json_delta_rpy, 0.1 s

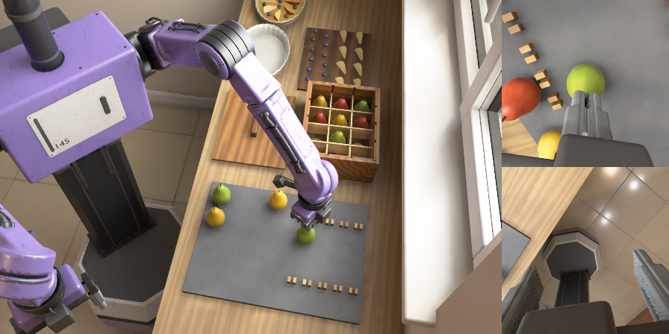R 553 -207 399, 0 0 -100, 0 -100 0, 94. L 546 339 91, 0 0 -100, 19 -98 0, 3. Base. Camera 929 -111 1205, -45 33 -83, 60 80 -1

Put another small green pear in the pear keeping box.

{"left": {"position": {"x": 0.0, "y": -0.1, "z": 9.1}, "grip": 0.07}}
